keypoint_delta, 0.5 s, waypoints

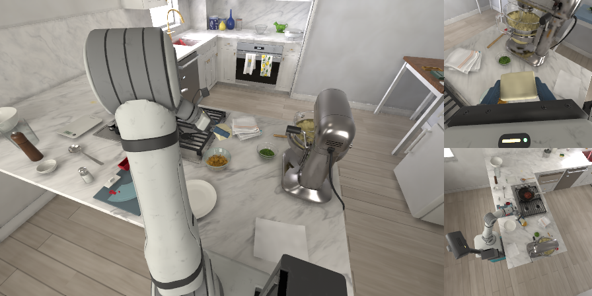R 1 438 589, 75 64 19, 36 -15 -92, 68. Base. Head -70 42. Camera 731, 0 67 74, 100 0 0

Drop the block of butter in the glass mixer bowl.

R608489583527499455481505453 B500500500 E501500
